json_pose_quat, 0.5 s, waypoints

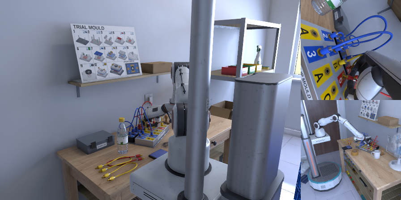R 697 -473 56, 48 -26 -84, 71 68 19, 0, tips 24 49 154, 26 80 157, 9 62 91, -14 59 81, -31 59 73. Base. Camera -336 634 641, 66 -71 -25, -74 -68 0
{"arm": {"position": [0.697, -0.473, 0.056], "rotation": [0.283, 0.398, 0.872, -0.020], "gripper": 0.000, "thumb": [0.024, 0.049, 0.154], "index": [0.026, 0.080, 0.157], "middle": [0.009, 0.062, 0.091], "ring": [-0.014, 0.059, 0.081], "little": [-0.031, 0.059, 0.073]}, "base": [0.000, 0.000, 0.000]}

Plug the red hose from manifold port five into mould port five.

{"arm": {"position": [0.694, -0.465, 0.057], "rotation": [0.309, 0.333, 0.888, -0.074], "thumb": [0.026, 0.061, 0.149], "index": [0.029, 0.068, 0.150], "middle": [0.009, 0.063, 0.090], "ring": [-0.014, 0.061, 0.079], "little": [-0.030, 0.059, 0.072]}}
